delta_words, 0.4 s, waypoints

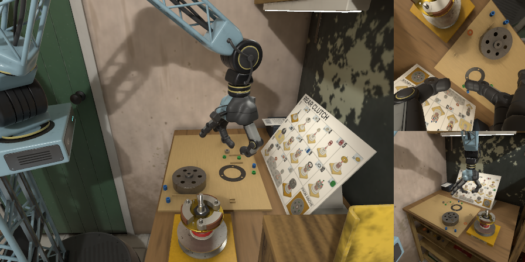R 107 382 611, 0 100 1, -61 0 79, 28, tips 0 -30 157, 30 124 157, 0 21 160, -30 125 157. Camera 570, -2 46 89, 100 4 0

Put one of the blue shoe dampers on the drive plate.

R right 21 down 21 away 35 cw 5 close 7t500505501i500500500m500498499r500500500
